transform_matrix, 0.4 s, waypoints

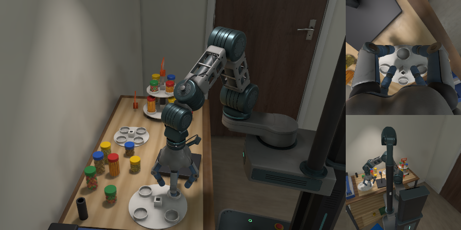R 389 325 73, 0 0 -100, -19 98 0, 65, tips 0 -42 157, 42 0 158, 0 42 158, -42 0 158. Base. Camera 200 1084 806, 22 -83 -51, -96 -26 2
matrix: -0.983 -0.185 0.005 0.389 -0.185 0.983 -0.003 0.325 -0.004 -0.004 -1.000 0.073; gripper: 0.065; thumb: 0.000 -0.042 0.157; index: 0.042 0.000 0.158; middle: 0.000 0.042 0.158; ring: -0.042 0.000 0.158
base: 0.000 0.000 0.000

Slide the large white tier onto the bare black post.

matrix: -0.983 -0.185 -0.004 0.390 -0.185 0.983 0.002 0.325 0.004 0.002 -1.000 0.035; thumb: 0.000 -0.042 0.158
base: 0.000 0.000 0.001
